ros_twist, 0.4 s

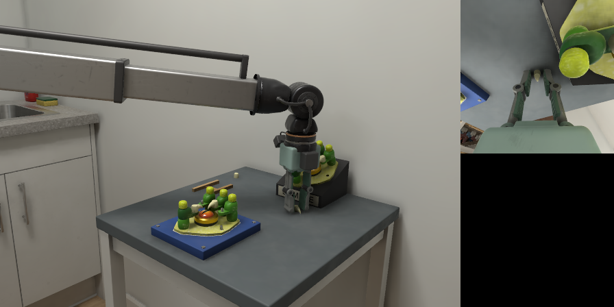R 737 -623 19, 0 0 -100, 90 -43 0, 24. Base. Camera 1 -1083 366, 72 64 -27, 67 -74 1

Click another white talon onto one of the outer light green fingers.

twist: {linear: {x: 0.000, y: 0.000, z: 0.000}, angular: {x: 0.00, y: 0.00, z: 0.00}}
gripper: {position: 0.000}
cmd_vel: {linear: {x: 0.000, y: 0.000}, angular: {z: 0.000}}
